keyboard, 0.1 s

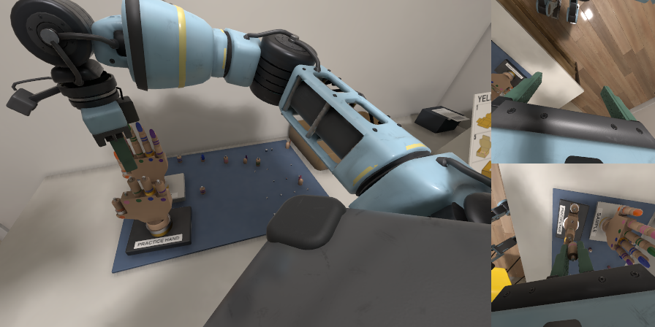R -225 243 295, 1 100 0, -58 1 81, 16. L -261 117 -103, 0 100 0, -61 0 -79, 110. Base. Head -52 40. Camera 484, 0 64 76, 100 0 0

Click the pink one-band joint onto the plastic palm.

R> a9 f2 s4 x16
